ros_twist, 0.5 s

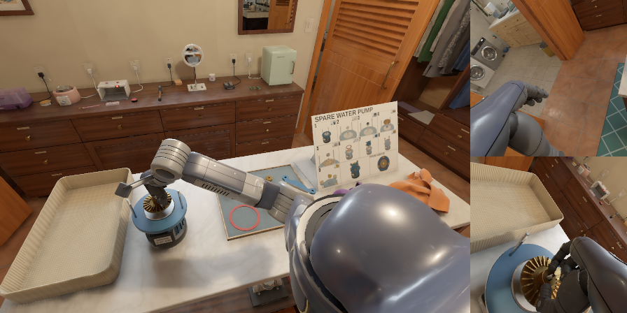R 532 -152 161, -1 2 -100, 100 5 -1, 10, tips 17 29 107, 18 63 109, 7 45 63, -10 42 56, -22 42 51. L 380 442 316, 0 0 -100, -94 -35 -1, 96, tips 15 12 123, 21 -106 124, 4 -106 125, -13 -107 122, -28 -104 102. Base. Head -43 40. Camera 80 -40 660, 57 -53 -63, -68 -73 0

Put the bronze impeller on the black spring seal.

right_twist: {linear: {x: -0.002, y: 0.000, z: -0.007}, angular: {x: 0.00, y: 0.00, z: 0.00}}
right_gripper: {position: 0.000}
right_thumb: {thumb_x: 0.000, thumb_y: -0.005, thumb_z: 0.003}
right_index: {index_x: -0.001, index_y: 0.008, index_z: 0.004}
right_middle: {middle_x: 0.000, middle_y: 0.000, middle_z: 0.000}
right_ring: {ring_x: 0.001, ring_y: 0.002, ring_z: -0.001}
right_little: {little_x: 0.000, little_y: 0.000, little_z: 0.000}
left_twist: {linear: {x: 0.000, y: 0.000, z: 0.000}, angular: {x: 0.00, y: 0.00, z: 0.00}}
left_gripper: {position: 0.096}
left_thumb: {thumb_x: 0.000, thumb_y: 0.000, thumb_z: 0.000}
left_index: {index_x: 0.000, index_y: 0.000, index_z: 0.000}
left_middle: {middle_x: 0.000, middle_y: 0.000, middle_z: 0.000}
left_ring: {ring_x: 0.000, ring_y: 0.000, ring_z: 0.000}
left_little: {little_x: 0.000, little_y: 0.000, little_z: 0.000}
cmd_vel: {linear: {x: 0.000, y: 0.000}, angular: {z: 0.000}}
head: {pan: 0.00, tilt: 0.00}
